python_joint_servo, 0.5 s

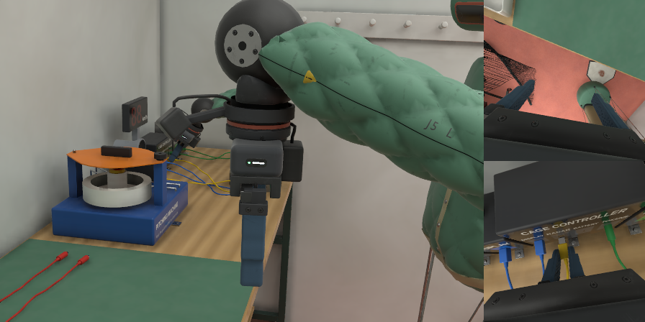R joints 105 71 -121 81 -94 43 21, 871 -733 53, 52 -7 -85, -13 -99 0, 16. L joints -31 92 53 111 100 -110 24, 562 628 332, 0 0 -100, 0 -100 0, 110. Torso joints 607. Base. Camera 556 1166 572, 4 -96 -26, -100 -5 3
right.servo_j([1.824, 1.238, -2.112, 1.408, -1.640, 0.757, 0.374])
right.gripper.move(0.016)
left.servo_j([-0.536, 1.599, 0.930, 1.938, 1.737, -1.923, 0.419])
left.gripper.move(0.110)
torso.move(0.607)
base.move(0.000, 0.000, 0.000)

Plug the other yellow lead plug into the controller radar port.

right.servo_j([1.810, 1.215, -2.104, 1.372, -1.619, 0.753, 0.356])
right.gripper.move(0.000)
